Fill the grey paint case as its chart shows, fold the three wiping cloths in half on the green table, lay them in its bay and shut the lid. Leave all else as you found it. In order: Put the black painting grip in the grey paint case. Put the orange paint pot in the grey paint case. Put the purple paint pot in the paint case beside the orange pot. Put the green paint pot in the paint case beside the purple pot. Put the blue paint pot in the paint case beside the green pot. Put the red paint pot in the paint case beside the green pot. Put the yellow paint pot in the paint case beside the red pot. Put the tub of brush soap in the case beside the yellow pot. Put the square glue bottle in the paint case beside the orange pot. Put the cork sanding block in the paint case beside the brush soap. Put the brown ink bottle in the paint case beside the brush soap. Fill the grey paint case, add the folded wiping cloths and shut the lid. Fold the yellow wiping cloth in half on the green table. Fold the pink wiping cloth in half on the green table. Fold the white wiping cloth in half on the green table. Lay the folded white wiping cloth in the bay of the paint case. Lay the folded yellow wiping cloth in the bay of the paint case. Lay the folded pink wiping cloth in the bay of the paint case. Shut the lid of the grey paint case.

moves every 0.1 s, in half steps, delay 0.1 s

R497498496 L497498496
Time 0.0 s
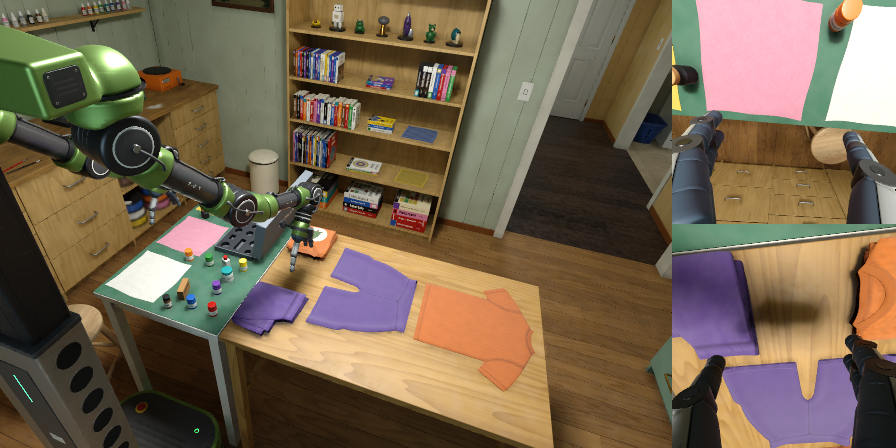C536 R482745526500600500533500594126t500425646i512574647m488574647e439661477 L339745585500600500467500406126t500575645i512426647m488426647e318659525

R498496499501500498500 L498498499502498501500
R501494503504500497500 L498498504504494502500
R505490507506500496500 L499500511508488502500
R508488511509500495500 L497500519512482503500
R513484515511500492500 L497500525518476504500
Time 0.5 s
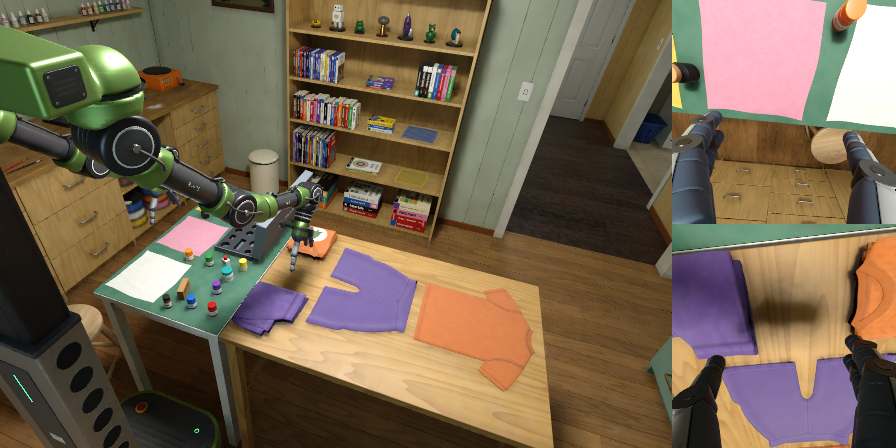C536 R483744527501600501533499594126t500425646i512574647m488574647e438661477 L339745586499600501469501405126t500575645i512426647m488426647e318659525

R513480520514498489500 L496500531522470506500
R515476523515498487500 L497500534523464507500
R515474523517498488500 L496500536522460506500
R517470524518500486500 L496498536522458506500
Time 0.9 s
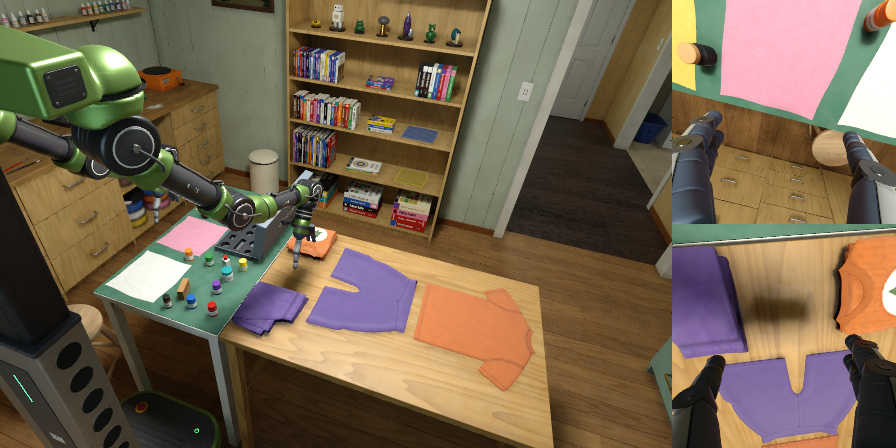C536 R485742530505600507532491594126t500425646i512574647m488574647e437663475 L339746591495599511483510402126t500575645i512426647m488426647e317659525

R518470522518500486500 L496498536522458504500
R516468521518500486500 L496498531522458504500
R516466521518498486500 L494496530521458503500
R514464520518498486500 L496496527519456503500
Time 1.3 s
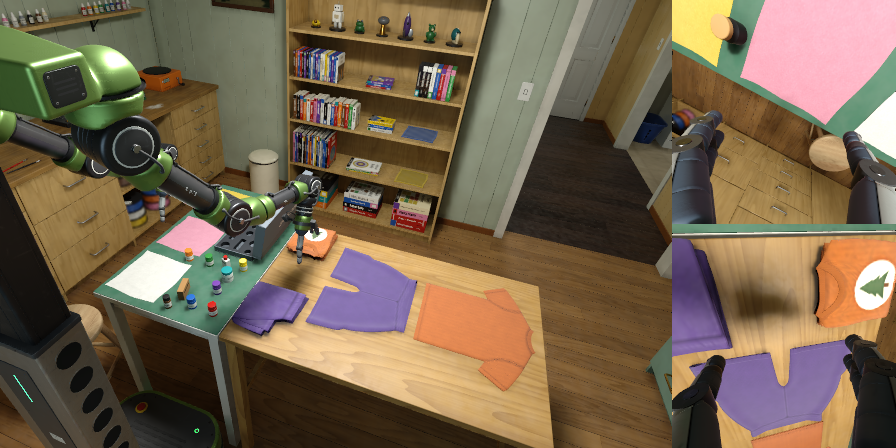C536 R488738534511598515531482593126t500425646i512574647m488574647e435666473 L338746596490598519502519402126t500575645i512426647m488426647e317659525

R515464519518498486500 L496494527517456502500
R514462518518498486500 L497494525517454502500
R514460518517500488500 L495494524516454499500
R513460515517500488500 L496494522516452499500
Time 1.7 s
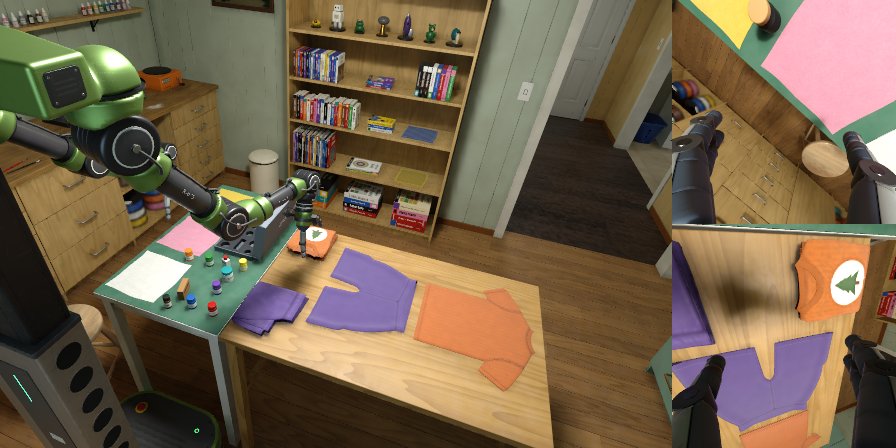C536 R491733537518595524529471591126t500425646i512574647m488574647e433668470 L338745601483595525523529407126t500575645i512426647m488426647e317658526

R513458515518500486500 L497492521514452498500
R511456514518498486500 L497492519514452498500
R509456513518498486500 L498492517512452497500
R507454512518498486500 L498492513512452495500
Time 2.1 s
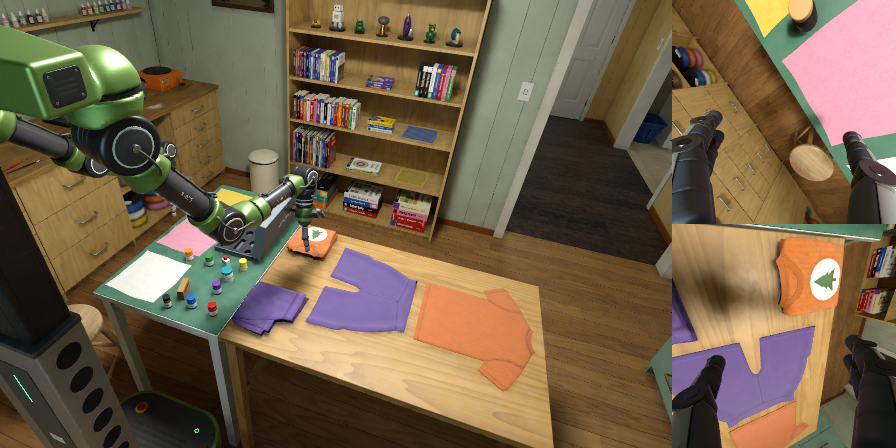C536 R493726540525591534526460588126t500425646i512574647m488574647e432670468 L337745606475593528548536420126t500575645i512426647m488426647e317658526

R508452511518500486500 L499492511510452494500
R506452510518500486500 L501492512510452494500
R505450507518500486500 L502494510508450493500
R505448507515498487500 L504492511508450493500
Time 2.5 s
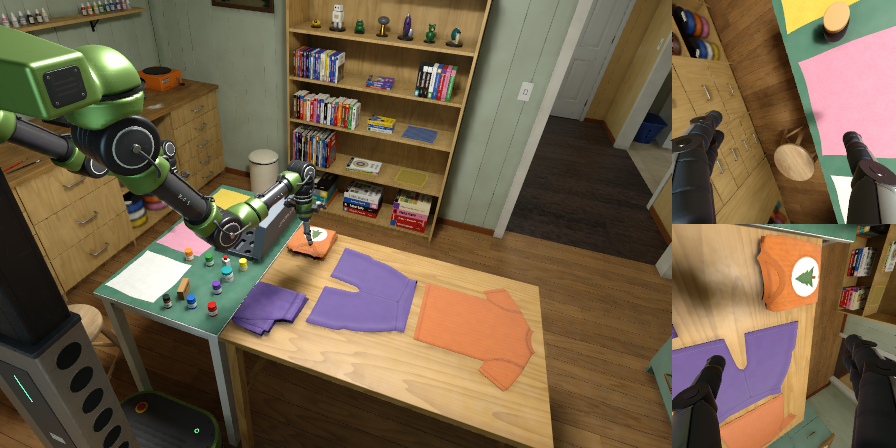C536 R495720543530586541523452585126t500425646i512574647m488574647e430672465 L337744608471592526565539435126t500575645i512426647m488426647e316659526

R504448506515498487500 L505494507507450490500
R505446504516498486500 L506492505507450490500
R503446504518500486500 L506494505505450489500
R502446501518500486500 L509492504503450488500
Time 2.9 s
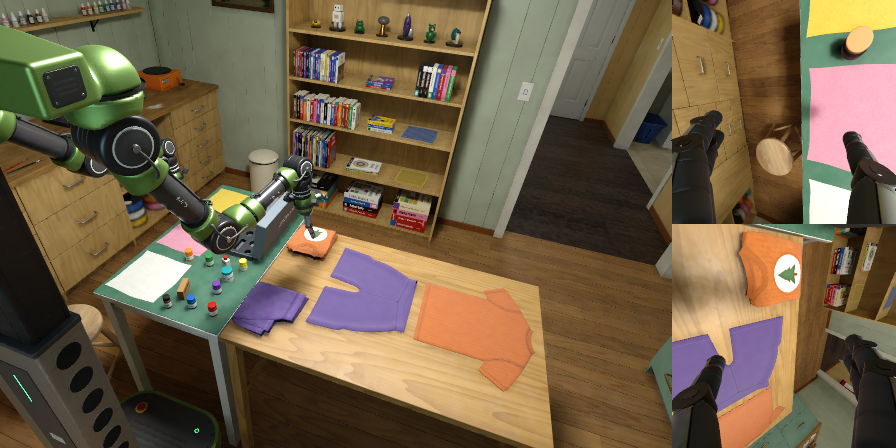C536 R496712544536579549518442580126t500425646i512574647m488574647e428674463 L338743610468592521583538459126t500575645i512426647m488426647e316658526

R500444500518500486500 L511492505503450486500
R498442499518498486500 L513492504503450486500
R496442498518498486500 L516492503501450485500
R497440496518498486500 L518492504502450483500
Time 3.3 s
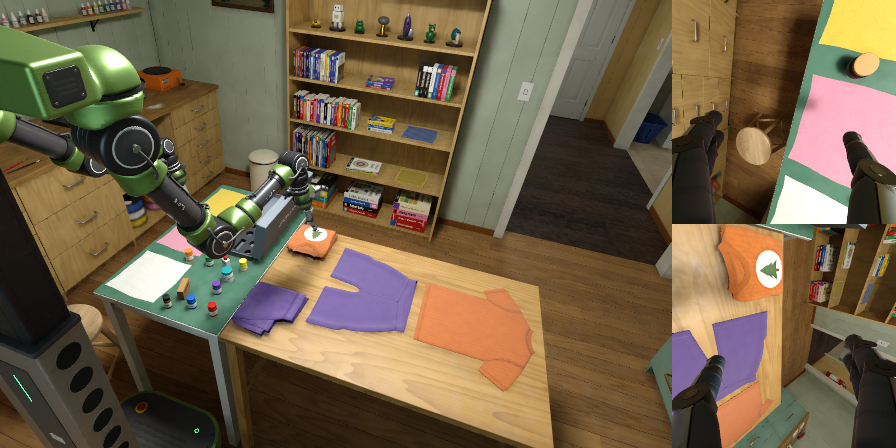C536 R497703545541571556513434574126t500425646i512574647m488574647e426676460 L340742611470594514593532483126t500575645i512426647m488426647e316658526

R495440496518500486500 L519490503500450482500
R495438493518500486500 L521490503500450482500
R493438492518500486500 L522490504498450481500
R494436490518498486500 L524490505497450479500
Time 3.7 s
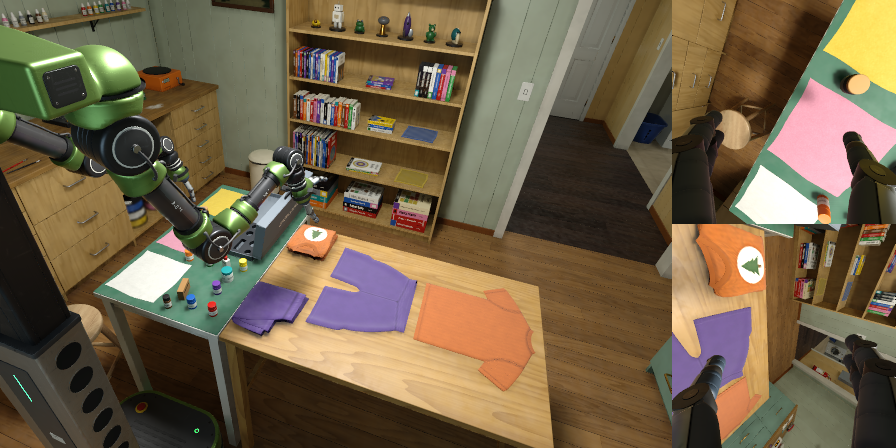C536 R496694545546563563508427568126t500425646i512574647m488574647e424678457 L343741611475597507597524509126t500575645i512426647m488426647e315658526

R492438489516498486500 L524488505497452479500
R491438487515498487500 L526488506496452476500
R489436486516500486500 L528486507496452476500
R487434485518500486500 L530484508496452476500
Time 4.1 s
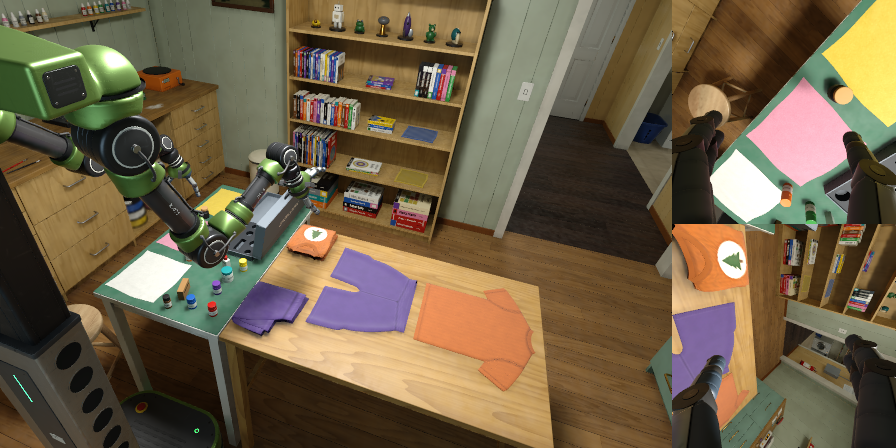C536 R496685544549554568502421561126t500425646i512574647m488574647e422679454 L347740612485599500593514534126t500575645i512426647m488426647e315658527

R486434482518500486500 L531482510495452473500
R486432482518500486500 L532482511495452473500
R486432480518498486500 L534480512493452472500
R486438480515498487500 L531480513493456472500
